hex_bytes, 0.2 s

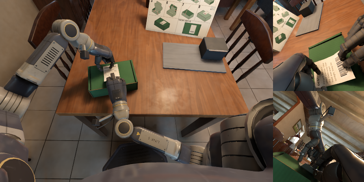R -114 483 336, -20 50 84, -12 -86 49, 0, tips 15 40 124, 23 52 125, 5 52 125, -10 43 56, -22 42 51. L -151 490 414, -8 99 -9, -89 -11 -45, 19, tips 15 -22 125, 15 -68 125, 6 -44 74, -10 -40 66, -21 -39 60. Base. Head -9 60. Camera 1338, 0 87 50, 100 0 0

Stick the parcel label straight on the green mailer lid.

7FC8017F7800800800FFF7FB7B580E80683C80880183D80D800800800800800800800800800800800800BD78008008008017EF7F6800800800800800800800800800800800800800800
